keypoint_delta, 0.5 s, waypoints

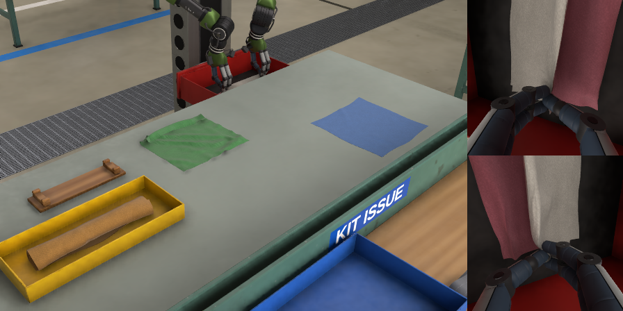R -22 999 2028, 23 94 -24, 65 -33 -68, 0, tips 0 -4 145, 12 4 146, -12 5 145. L 136 1000 2178, 24 94 -24, -65 34 68, 0, tips 0 5 145, 12 -3 146, -12 -3 146. Base. Camera 1724, 1 54 84, 100 -2 0

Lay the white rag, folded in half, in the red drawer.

R481522521496500504496501504t500530479i500475485m500477487 L481521522496502504496503503t500470478i500524485m500524486 B500500500
